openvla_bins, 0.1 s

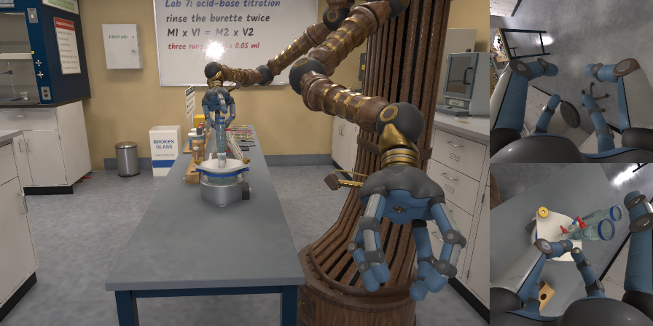R -92 -143 1374, 15 90 -42, -98 7 -20, 2, tips 0 -10 179, 116 0 177, 1 11 179, -116 0 177. L 224 168 498, -22 84 -49, -61 27 74, 70, tips 0 45 179, 45 0 179, 0 -45 179, -45 0 179. Base. Camera 522, -1 -96 -28

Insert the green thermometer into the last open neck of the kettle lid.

128 128 128 128 128 128 4 128 127 128 128 128 128 128 129 128 128 128 128 128 128 128 128 128 128 92 128 128 128 128 128 128 128 128 128 128 128 128 128 128 128
